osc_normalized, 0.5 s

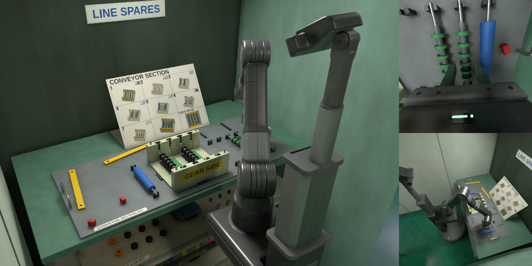R 487 -311 71, 0 0 -100, 8 -100 0, 42. Base. Camera -639 606 873, 76 -42 -49, -48 -88 1

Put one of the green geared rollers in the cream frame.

[-0.018, 0.005, -0.166, -0.011, -0.001, 0.000, 0.24, 0.000, 0.000, 0.000]
